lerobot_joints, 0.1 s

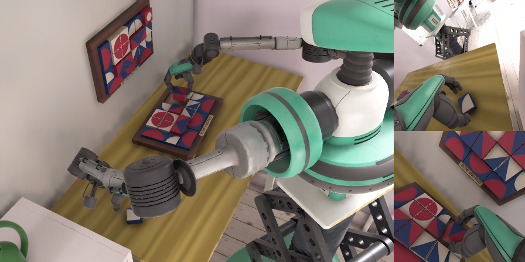R joints 80 3 -83 62 61 -53 21, 582 142 87, -1 0 -100, 74 67 -1, 39, tips 15 18 124, 24 72 125, 6 72 125, -10 43 56, -22 42 51. L joints 38 101 -65 94 129 -81 -134, 249 489 46, 0 0 -100, 43 90 0, 57, tips 15 -11 125, 24 -82 125, 6 -83 126, -10 -40 66, -21 -39 60. Torso joints 264. Base. Camera -404 698 1045, 59 -37 -72, -53 -85 1
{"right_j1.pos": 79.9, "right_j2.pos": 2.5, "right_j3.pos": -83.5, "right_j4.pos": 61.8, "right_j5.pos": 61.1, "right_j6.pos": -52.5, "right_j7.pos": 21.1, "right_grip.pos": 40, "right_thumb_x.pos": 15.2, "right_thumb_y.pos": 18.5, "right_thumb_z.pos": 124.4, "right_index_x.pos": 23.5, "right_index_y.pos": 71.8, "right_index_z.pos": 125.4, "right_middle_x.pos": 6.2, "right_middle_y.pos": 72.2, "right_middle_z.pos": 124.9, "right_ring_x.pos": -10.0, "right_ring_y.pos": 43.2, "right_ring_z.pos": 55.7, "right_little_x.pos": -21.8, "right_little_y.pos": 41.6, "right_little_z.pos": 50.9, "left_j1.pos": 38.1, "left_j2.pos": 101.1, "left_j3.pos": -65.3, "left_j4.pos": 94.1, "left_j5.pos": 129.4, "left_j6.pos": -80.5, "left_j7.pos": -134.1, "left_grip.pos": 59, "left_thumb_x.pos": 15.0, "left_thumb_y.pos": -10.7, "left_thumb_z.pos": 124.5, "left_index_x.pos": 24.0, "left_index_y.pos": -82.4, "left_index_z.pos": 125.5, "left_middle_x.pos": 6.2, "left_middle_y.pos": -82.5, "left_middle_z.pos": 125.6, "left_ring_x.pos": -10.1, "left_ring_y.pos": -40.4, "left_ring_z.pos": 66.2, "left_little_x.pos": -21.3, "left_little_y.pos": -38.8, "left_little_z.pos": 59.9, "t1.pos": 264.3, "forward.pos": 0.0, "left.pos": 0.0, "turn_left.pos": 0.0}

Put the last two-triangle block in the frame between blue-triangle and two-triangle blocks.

{"right_j1.pos": 79.9, "right_j2.pos": -0.8, "right_j3.pos": -84.0, "right_j4.pos": 57.5, "right_j5.pos": 57.4, "right_j6.pos": -52.2, "right_j7.pos": 26.8, "right_grip.pos": 25, "right_thumb_x.pos": 16.2, "right_thumb_y.pos": 31.8, "right_thumb_z.pos": 122.0, "right_index_x.pos": 22.6, "right_index_y.pos": 63.5, "right_index_z.pos": 123.7, "right_middle_x.pos": 6.1, "right_middle_y.pos": 66.0, "right_middle_z.pos": 123.1, "right_ring_x.pos": -10.1, "right_ring_y.pos": 43.6, "right_ring_z.pos": 55.4, "right_little_x.pos": -21.4, "right_little_y.pos": 41.5, "right_little_z.pos": 50.9, "left_j1.pos": 38.2, "left_j2.pos": 101.1, "left_j3.pos": -65.3, "left_j4.pos": 94.2, "left_j5.pos": 129.4, "left_j6.pos": -80.5, "left_j7.pos": -134.0, "left_grip.pos": 60, "left_thumb_x.pos": 15.0, "left_thumb_y.pos": -10.0, "left_thumb_z.pos": 124.5, "left_index_x.pos": 23.9, "left_index_y.pos": -82.8, "left_index_z.pos": 125.4, "left_middle_x.pos": 6.2, "left_middle_y.pos": -82.5, "left_middle_z.pos": 125.6, "left_ring_x.pos": -10.1, "left_ring_y.pos": -40.4, "left_ring_z.pos": 66.2, "left_little_x.pos": -21.3, "left_little_y.pos": -39.2, "left_little_z.pos": 59.5, "t1.pos": 264.3, "forward.pos": 0.0, "left.pos": 0.1, "turn_left.pos": 0.0}
